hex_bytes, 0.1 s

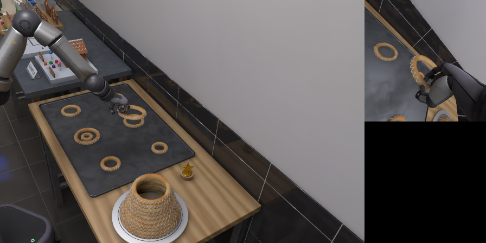R -189 832 1137, 0 100 1, 91 -1 41, 4, tips 15 27 90, 15 50 92, 6 38 53, -8 35 47. Base. Camera 1022, 5 60 80, 100 -9 0

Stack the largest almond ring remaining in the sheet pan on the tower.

6D07F47D27FF80386BFFF800800800800800800800800800800800800800800800
